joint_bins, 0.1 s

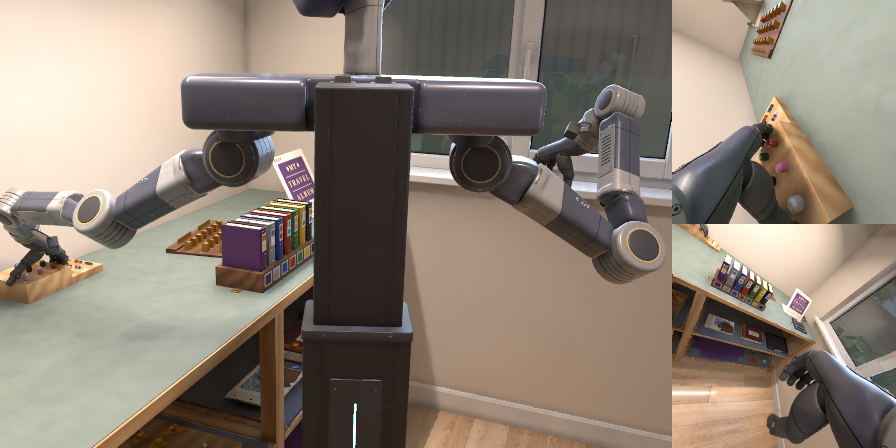R joints 99 63 -43 107 99 -104 -37, 322 -415 291, 14 0 -99, 78 62 11, 50, tips 15 14 124, 21 79 125, 4 79 125, -13 80 122, -27 82 109. L joints 77 65 -42 23 73 -61 -103, 395 761 38, 8 40 -91, -93 35 8, 96, tips 13 28 114, 20 -122 112, 3 -120 117, -13 -119 115, -29 -114 95. Torso joints 631. Base. Camera -1009 21 590, 96 1 -28, 2 -100 2

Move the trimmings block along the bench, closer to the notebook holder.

128 128 128 128 128 128 128 133 128 128 128 128 128 128 128 128 128 128 128 128 128 128 128 128 128 128 127 128 128 128 255 128 128 128 128 128 128 128 128 128 128 128 128 128 128 128 128 124 130 128
